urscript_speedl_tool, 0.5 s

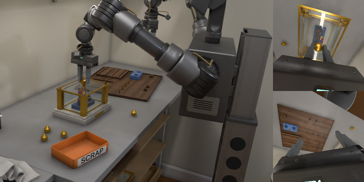R 93 340 1652, 0 100 0, 23 0 -97, 110. L -192 469 1343, -1 100 0, -90 -1 44, 27. Base. Camera 1423, 3 35 94, 100 -8 0

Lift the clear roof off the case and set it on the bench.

speedl(in_tool([0.000, 0.000, 0.000, 0.00, 0.00, 0.00]), a=5) # right
rq_move(0) # right
speedl(in_tool([0.003, -0.014, -0.052, 0.00, 0.00, 0.00]), a=5) # left
rq_move(215) # left
set_base([0.000, 0.000, 0.000])
